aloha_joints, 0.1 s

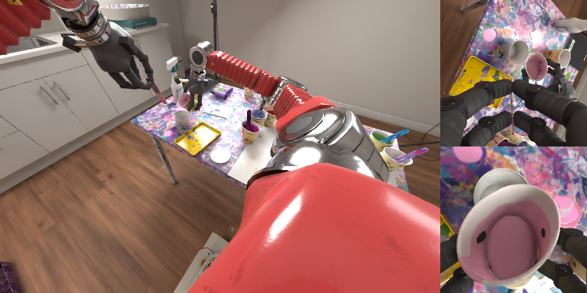R joints 47 68 -26 91 -107 84 -136, 570 -523 113, 36 6 -93, 78 -56 27, 52, tips 18 -34 146, 18 35 147, -18 30 146, -18 -32 146. L joints 105 -16 -69 66 -102 78 19, 513 -298 323, 26 -50 -83, 38 -74 56, 0, tips 18 5 146, 18 -8 146, -18 -8 147, -18 6 147. Torso joints 324. Camera 104 -66 505, 36 -56 -74, -84 -54 0
[1.840, -0.272, -1.200, 1.158, -1.788, 1.368, 0.338, 0.00, 0.018, 0.005, 0.146, 0.018, -0.008, 0.146, -0.018, -0.008, 0.147, -0.018, 0.006, 0.147, 0.821, 1.194, -0.450, 1.588, -1.872, 1.459, -2.371, 0.42, 0.018, -0.034, 0.146, 0.018, 0.035, 0.147, -0.018, 0.030, 0.146, -0.018, -0.032, 0.146, 0.324]

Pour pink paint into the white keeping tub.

[1.840, -0.272, -1.199, 1.158, -1.788, 1.368, 0.339, 0.00, 0.018, 0.002, 0.145, 0.018, -0.005, 0.144, -0.018, -0.001, 0.145, -0.018, -0.001, 0.145, 0.868, 1.168, -0.474, 1.531, -1.907, 1.483, -2.419, 0.30, 0.018, -0.024, 0.144, 0.018, 0.017, 0.143, -0.018, 0.018, 0.143, -0.018, -0.017, 0.143, 0.324]
